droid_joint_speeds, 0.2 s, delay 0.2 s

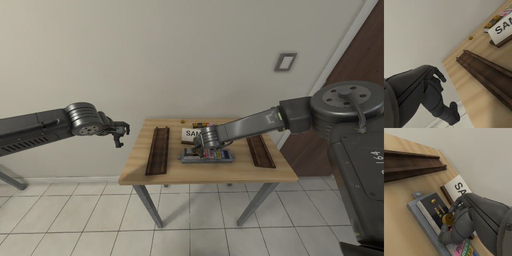R joints 110 24 -127 108 -124 48 -93, 528 -40 38, -2 -1 -100, 96 27 -2, 17, tips 13 19 90, 14 60 92, 5 36 61, -8 33 53, -18 33 47. L joints 116 66 -116 118 66 -61 60, 520 263 133, 0 0 -100, -100 0 0, 33, tips 13 -8 91, 13 -70 93, 6 -37 62, -9 -34 56, -18 -32 49. Torso joints 676. Base. Camera 139 -1 507, 77 -2 -64, -2 -100 0

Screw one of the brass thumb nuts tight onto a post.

[-0.16, 0.11, 0.20, -0.09, 0.38, 0.02, -0.66, 0.79, 0.000, 0.000, 0.000, 0.000, 0.000, 0.000, 0.000, 0.000, 0.000, 0.000, 0.000, 0.000, 0.000, 0.000, 0.000, 0.00, 0.00, 0.00, 0.00, 0.00, 0.00, 0.00, 0.59, 0.000, 0.000, 0.000, 0.000, 0.000, 0.000, 0.000, 0.000, 0.000, 0.000, 0.000, 0.000, 0.000, 0.000, 0.000, 0.001, 0.000, 0.000, 0.00]
